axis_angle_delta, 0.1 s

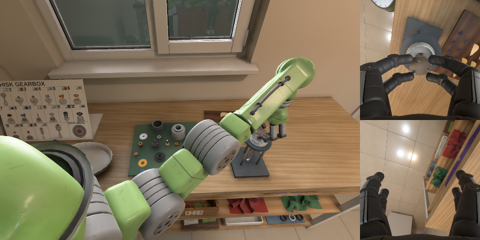R 473 -426 185, 0 0 -100, 64 77 0, 126, tips 18 -74 147, 18 74 147, -18 74 147, -18 -74 147. L 613 -41 212, 0 0 -100, 68 73 0, 24, tips 18 21 131, 18 -19 131, -18 -18 131, -18 19 131. Base. Head 28 46. Camera 106 36 708, 61 33 -72, 47 -88 0

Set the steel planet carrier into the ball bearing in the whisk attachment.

right position: 0.0 0.0 0.0
left position: 0.0 0.0 0.0; gripper: 0.9; thumb: 0.0 -0.5 -0.2; index: -0.1 0.8 -0.4; middle: -0.1 0.8 -0.3; ring: -0.1 -0.9 -0.5
base: 0.0 0.0 0.0
